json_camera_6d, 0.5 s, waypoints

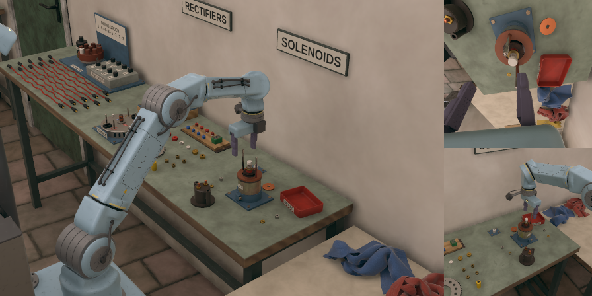R 91 -9 1869, 1 88 48, 79 -30 53, 62. Camera 1080, -1 -88 -48
{"arm": {"position": [0.091, -0.009, 1.869], "rotation": [-0.611, -0.372, 0.699, 0.792, -0.296, 0.534], "gripper": 0.062}}

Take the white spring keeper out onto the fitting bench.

{"arm": {"position": [0.095, 0.014, 1.881], "rotation": [-0.611, -0.371, 0.699, 0.792, -0.297, 0.533], "gripper": 0.061}}
